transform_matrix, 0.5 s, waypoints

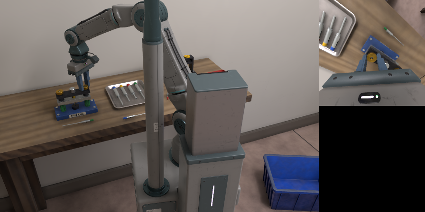R 407 390 121, 0 0 -100, -79 61 0, 29. Base. Camera -821 242 808, 82 -12 -56, -15 -99 -1
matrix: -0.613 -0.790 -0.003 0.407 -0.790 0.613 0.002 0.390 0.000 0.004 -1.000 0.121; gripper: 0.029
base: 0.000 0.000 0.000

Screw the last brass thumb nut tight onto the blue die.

matrix: -0.952 0.306 -0.006 0.406 0.306 0.952 -0.007 0.387 0.004 -0.009 -1.000 0.121; gripper: 0.000
